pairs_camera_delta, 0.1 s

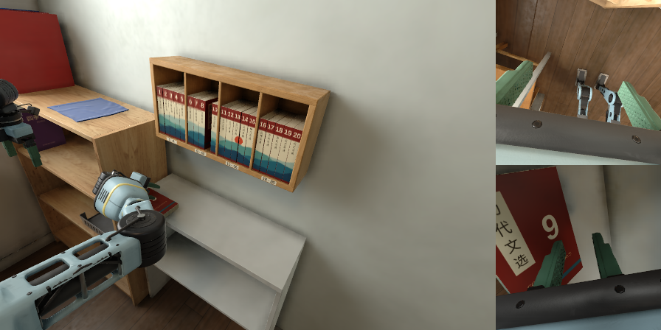R -370 106 928, 30 20 93, 40 -92 7, 36. L -729 -25 770, -12 85 52, 93 28 -25, 110. Base. Camera 685, 12 -85 -52

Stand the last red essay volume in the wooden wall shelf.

R: position x=-15 y=+31 z=-46 rotation rx=+4.3 ry=+2.1 rz=-1.5 | L: position x=+0 y=+0 z=+0 | base forward=+0 left=+0 turn_left=+0.0
